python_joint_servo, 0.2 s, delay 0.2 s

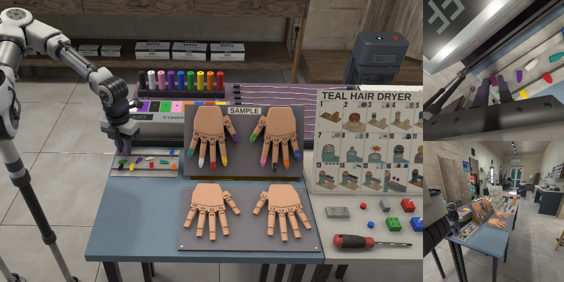R joints -108 104 100 140 -91 -73 -102, 477 201 885, 0 0 -100, 95 -31 0, 20. Torso joints 654. Base. Camera 823 -661 1665, -6 77 -64, 100 9 2
arm.servo_j([-1.889, 1.821, 1.754, 2.447, -1.592, -1.267, -1.789])
arm.gripper.move(0.020)
torso.move(0.654)
base.move(0.000, 0.000, 0.000)

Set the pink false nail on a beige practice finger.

arm.servo_j([-1.891, 1.825, 1.743, 2.447, -1.603, -1.271, -1.787])
arm.gripper.move(0.000)
